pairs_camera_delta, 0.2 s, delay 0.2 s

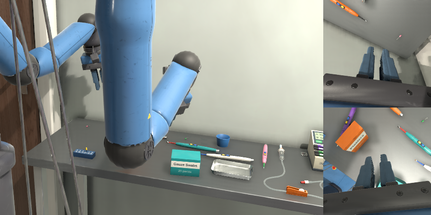R 8 44 1124, -25 70 67, 86 -16 49, 16. L -217 -80 1335, 12 89 44, -99 11 5, 16. Camera 533, 5 -95 -32

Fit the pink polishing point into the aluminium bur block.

R: position x=-64 y=-4 z=-1 rotation rx=+8.5 ry=-13.2 rz=-5.4 | L: position x=-36 y=+62 z=+45 rotation rx=-2.0 ry=+9.5 rz=+9.9
